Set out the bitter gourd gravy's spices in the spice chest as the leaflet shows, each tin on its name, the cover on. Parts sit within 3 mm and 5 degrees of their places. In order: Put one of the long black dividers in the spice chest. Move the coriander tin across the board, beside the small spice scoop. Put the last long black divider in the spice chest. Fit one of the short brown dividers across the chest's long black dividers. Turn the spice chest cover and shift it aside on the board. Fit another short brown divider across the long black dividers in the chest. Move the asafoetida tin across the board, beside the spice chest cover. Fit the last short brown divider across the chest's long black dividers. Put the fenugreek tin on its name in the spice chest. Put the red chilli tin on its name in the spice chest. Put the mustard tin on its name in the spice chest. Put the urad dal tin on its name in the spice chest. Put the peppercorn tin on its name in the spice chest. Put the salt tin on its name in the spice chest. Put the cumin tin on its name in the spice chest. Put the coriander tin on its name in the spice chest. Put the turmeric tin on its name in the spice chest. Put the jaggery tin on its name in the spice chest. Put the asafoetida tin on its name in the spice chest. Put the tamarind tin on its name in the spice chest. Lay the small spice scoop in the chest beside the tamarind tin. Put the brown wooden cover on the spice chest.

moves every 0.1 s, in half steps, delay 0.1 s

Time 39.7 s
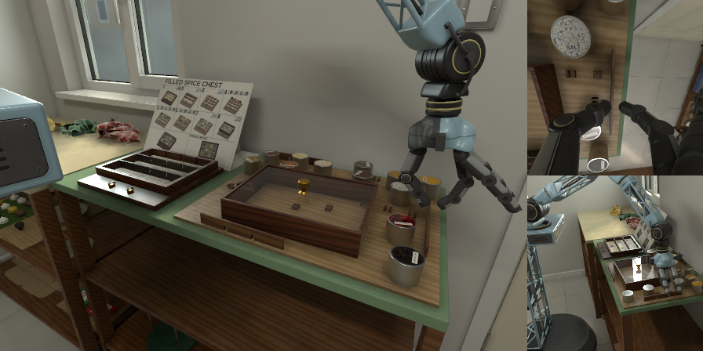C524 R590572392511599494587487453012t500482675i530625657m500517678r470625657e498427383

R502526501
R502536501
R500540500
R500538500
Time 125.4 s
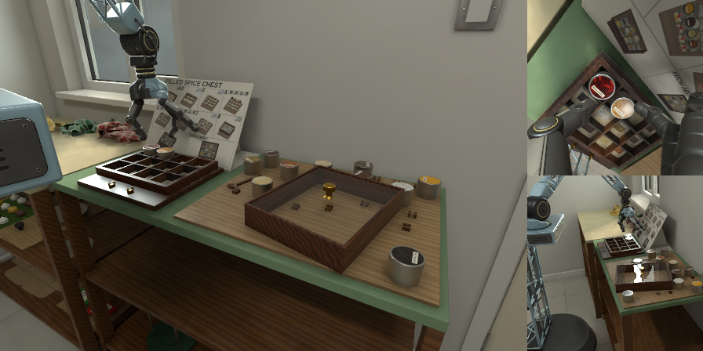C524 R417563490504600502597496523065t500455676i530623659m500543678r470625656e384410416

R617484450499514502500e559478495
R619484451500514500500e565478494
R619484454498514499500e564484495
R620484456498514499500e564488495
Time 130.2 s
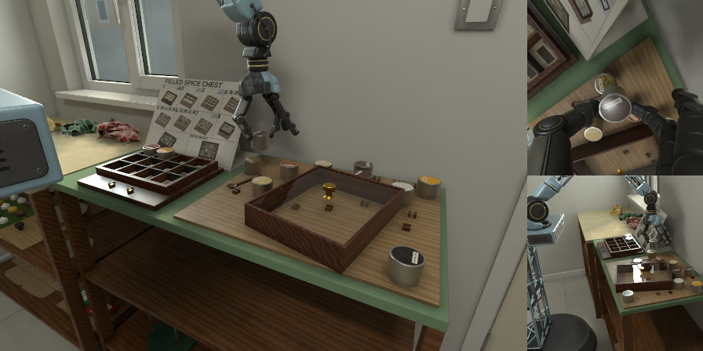C524 R494558467504600503584496553048t500463675i530599675m500535677r470603674e434405411

R431498462499420502500
R427498476499422502500
R422498493499422502500
R418496507499422502500
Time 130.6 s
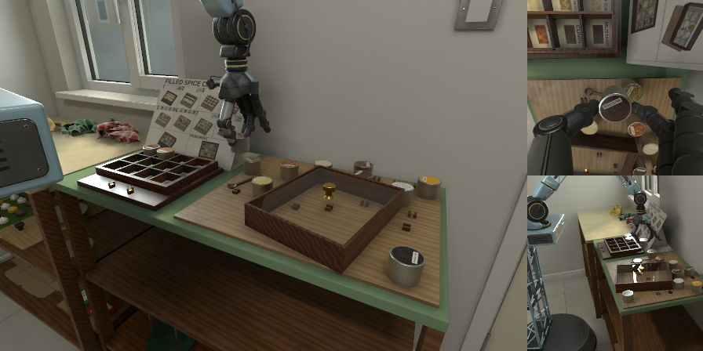C524 R480557462502600504547496588048t500463675i530597676m500535677r470603674e435398405

R414498519499422502500
R414498526499422502500
R412498529499422502500
R415504529501424503500e489502505
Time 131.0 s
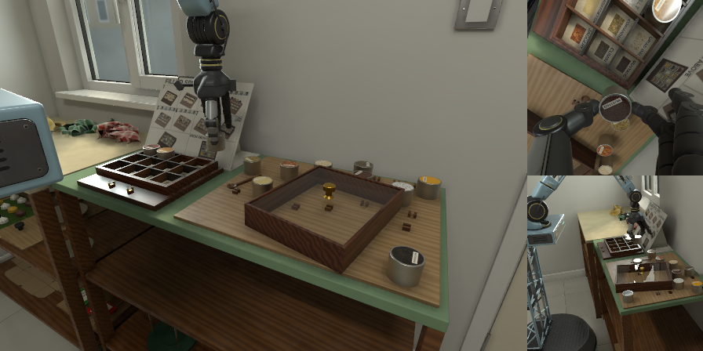C524 R460557467500600503483497598048t500463675i530597676m500535677r470603674e433395402

R428528523501436503500e496518519
R446552519502452501500e506532531
R470550511500474500500
R489532502
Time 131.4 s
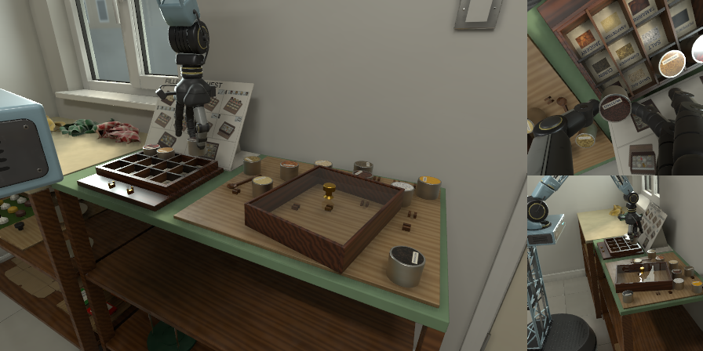C524 R448564471498600503449497586048t500463675i530597676m500535677r470603674e433399405

R498514499502498501500
R501506498502500501500
R500502500
R498502499
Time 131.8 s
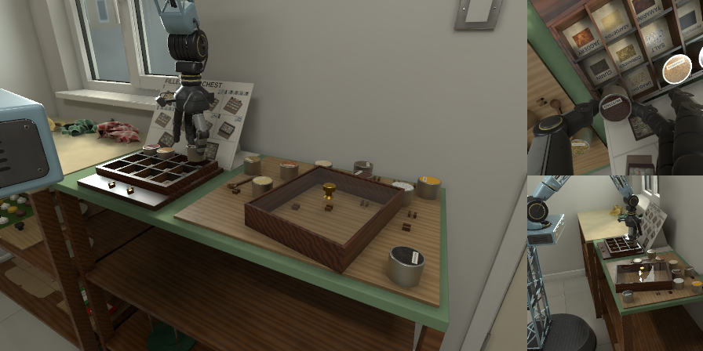C524 R448568471498600503448496585048t500463675i530597676m500535677r470603674e433402408

hold
hold
hold
hold
R504506501
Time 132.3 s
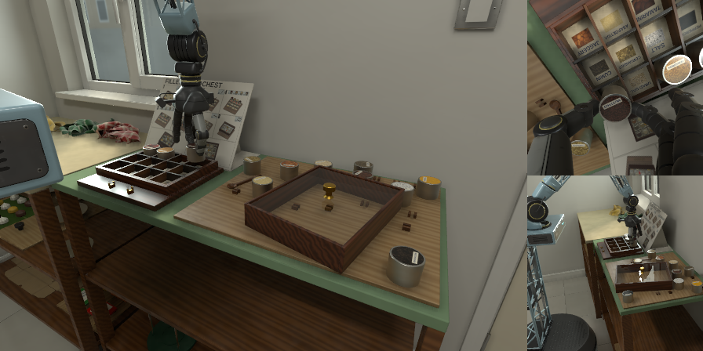C524 R448568471498600503448496585048t500463675i530597676m500535677r470603674e434402408

R508514498503498499500
R507528497
R502536497
R500532500
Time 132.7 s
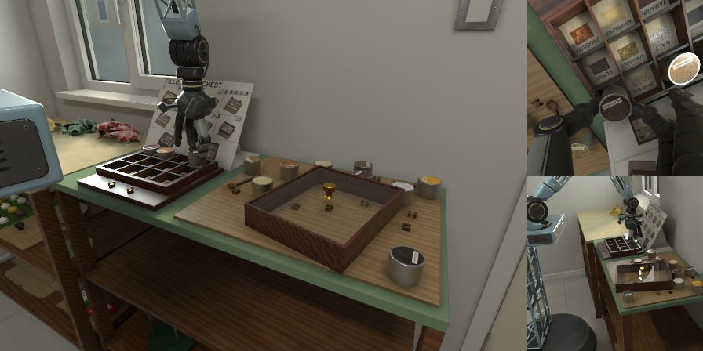C524 R449573471498600504447495585048t500463675i530597676m500535677r470603674e435405411

R502520501t500524493m500463487r500504497
R501508498t500508498m500487497r500502499
R501504498t500499500m500500501r500501500
Rm500501500
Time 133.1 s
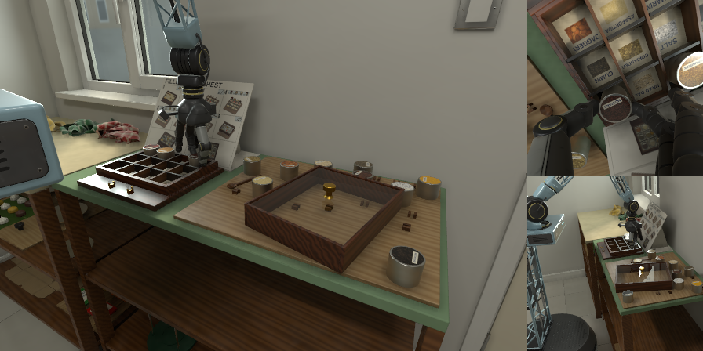C524 R449576471498600504447495585050t500462675i530597676m500536678r470602674e436407412

Rt500499500
Rm500500499r500499500
Rt500497500i500505497m500502499r500504498
Rt500494500i500512493m500504500r500511493
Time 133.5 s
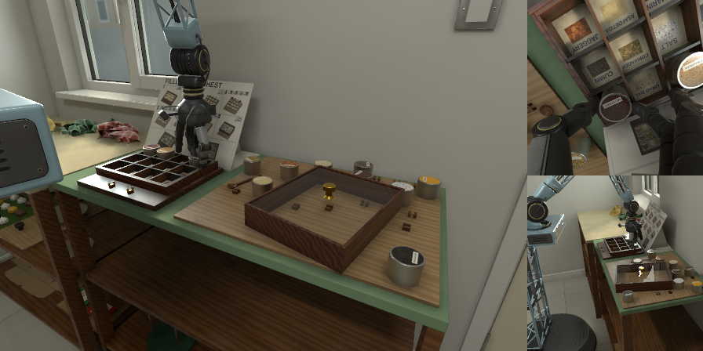C524 R449576471498600505447495585054t500461675i530598675m500538678r470602673e436407412

Ri500517490m500505500r500515490
R500498500i500516489m500503501
R500486500t500499501i500514489r500507494
R507472497t500498500i500511492m500502500r500506495
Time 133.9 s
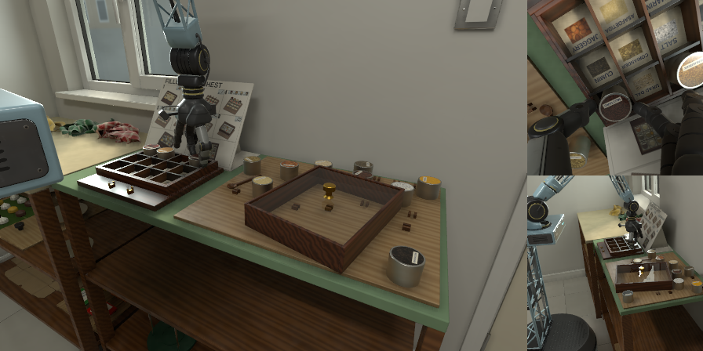C524 R449576471498600504447495585063t500456675i530615665m500542678r470616664e436407412

R524452490i500508494
R549444478t500499500m500501500
R583456467r500505496
R611480455r500505496
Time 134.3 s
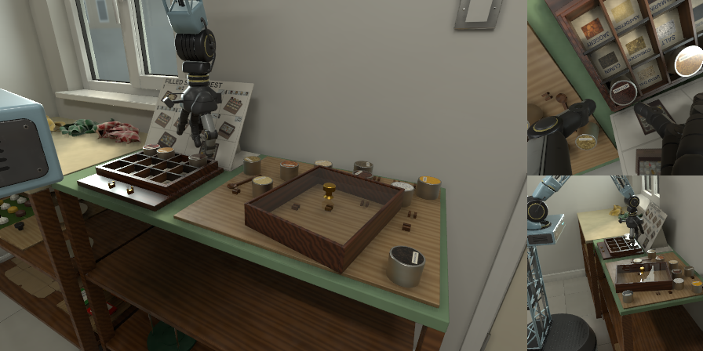C524 R459565467499600505447495585066t500455675i530625657m500544678r470620662e441400404

R623496451r500505496
R624498450499502502500r500503497
R625496452e570508468
R628498455
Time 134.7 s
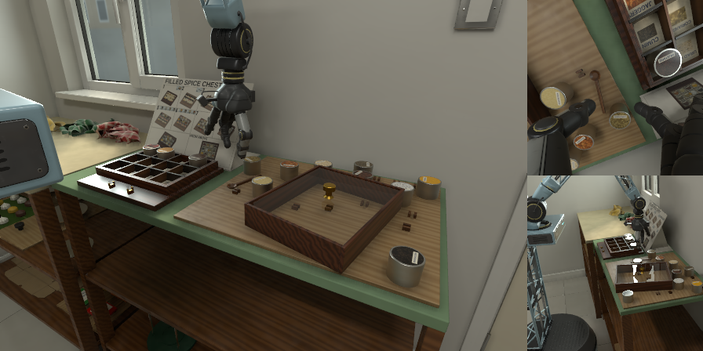C524 R485564456498600504448495585066t500455676i530624657m500544678r470624658e457400396

R629500468498500499500r500501499
R632500484
R633498504
R632498520500502500500
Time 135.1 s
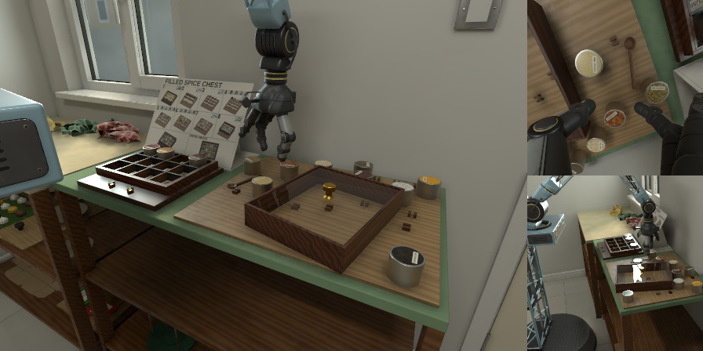C524 R510564452498600503448496585066t500454676i530624657m500544678r470624657e468404392

R629498535
R622502545
R604512543
R583520535
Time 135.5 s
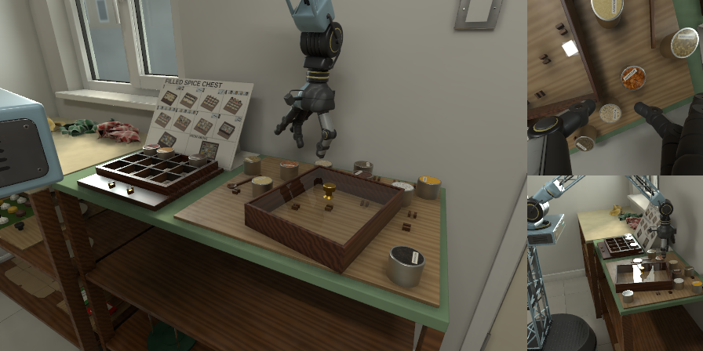C524 R539565460497600503448496586066t500455676i530624657m500544678r470624657e484419393

R547524520
R516524509
R502516501
R500508500
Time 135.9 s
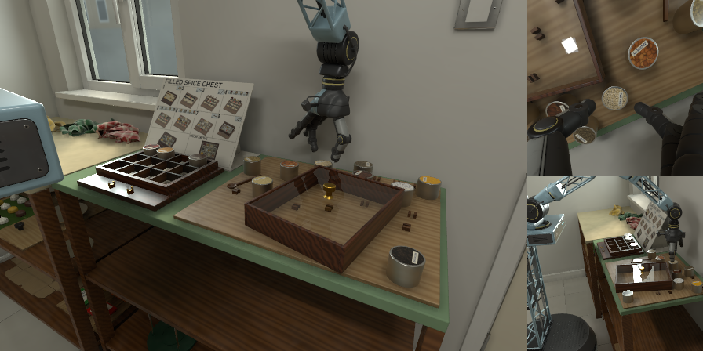C524 R545569463498600503448496586066t500455676i530624657m500544678r470624657e488426394

hold
R498502499
hold
hold
